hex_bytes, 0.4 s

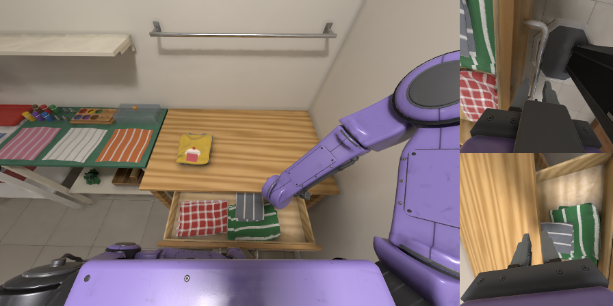R 180 614 248, 21 90 37, 5 37 -93, 23. L 14 793 20, 0 99 12, -2 12 -99, 30. Base. Head 0 54. Camera 1549, 0 81 58, 100 0 0

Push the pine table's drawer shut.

800800800800800800C007FF7F08DE800800800ADB800800800800800
